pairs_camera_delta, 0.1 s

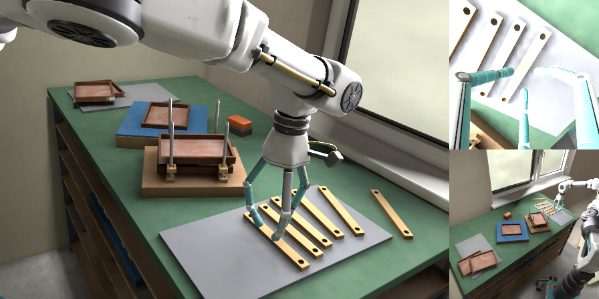R 92 147 727, -8 89 44, -83 18 -52, 40, tips 0 -27 200, 22 13 200, -23 13 199. Base. Camera 1290, 8 -89 -44

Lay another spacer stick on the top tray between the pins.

position x=-1 y=+19 z=+11 rotation rx=+0.0 ry=+0.4 rz=+0.1 grip=+1 index index_x=+0 index_y=+0 index_z=+0 middle middle_x=+0 middle_y=+0 middle_z=+0 | base forward=+0 left=+0 turn_left=+0.0
